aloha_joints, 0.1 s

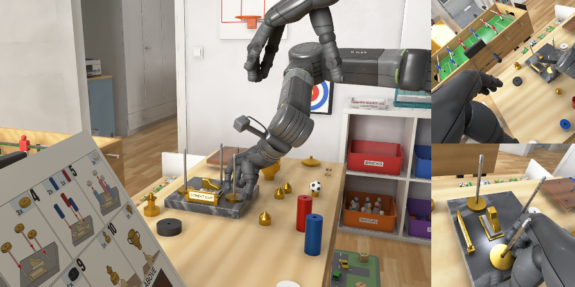R joints 103 44 -114 116 48 -92 156, 517 -242 779, 32 13 -94, 34 -94 -1, 34, tips 16 13 109, 15 82 110, 6 44 74, -10 40 66, -22 38 59. L joints 114 33 -69 107 92 -82 46, 449 25 1080, -9 -11 -99, -82 58 1, 96, tips 15 12 123, 21 -106 124, 4 -106 125, -13 -107 122, -28 -104 102. Torso joints 189. Base. Camera 596 604 1125, -4 -97 -25, -100 5 0
[1.997, 0.584, -1.201, 1.868, 1.610, -1.429, 0.794, 1.00, 0.015, 0.012, 0.123, 0.021, -0.106, 0.124, 0.004, -0.106, 0.125, -0.013, -0.107, 0.122, -0.028, -0.104, 0.102, 1.789, 0.763, -1.995, 2.024, 0.832, -1.597, 2.729, 0.36, 0.016, 0.013, 0.109, 0.015, 0.082, 0.110, 0.006, 0.044, 0.074, -0.010, 0.040, 0.066, -0.022, 0.038, 0.059, 0.189, 0.000, 0.000, 0.000]

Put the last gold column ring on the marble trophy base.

[1.999, 0.584, -1.200, 1.868, 1.612, -1.430, 0.795, 1.00, 0.015, 0.012, 0.123, 0.021, -0.106, 0.124, 0.004, -0.106, 0.125, -0.013, -0.107, 0.122, -0.028, -0.104, 0.102, 1.886, 0.785, -1.947, 2.063, 0.929, -1.651, 2.673, 0.34, 0.016, 0.014, 0.109, 0.015, 0.080, 0.110, 0.006, 0.044, 0.073, -0.010, 0.040, 0.066, -0.021, 0.038, 0.059, 0.189, 0.000, 0.000, 0.000]
